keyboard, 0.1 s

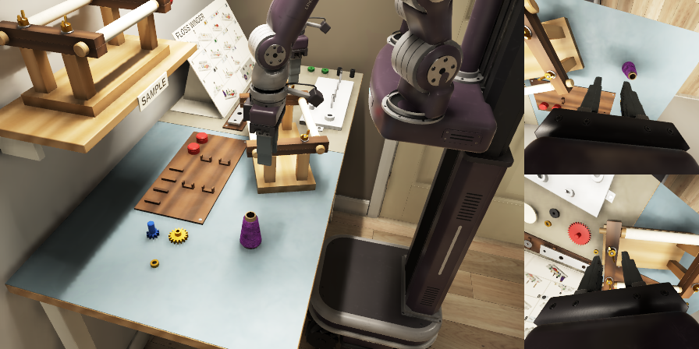R 84 511 1082, -1 100 0, 38 0 -93, 36. L 17 500 695, 0 100 0, -26 0 -97, 36. Base. Camera 700, 1 63 78, 100 -1 0

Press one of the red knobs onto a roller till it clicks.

R> a13 f2 s3 q1 j2
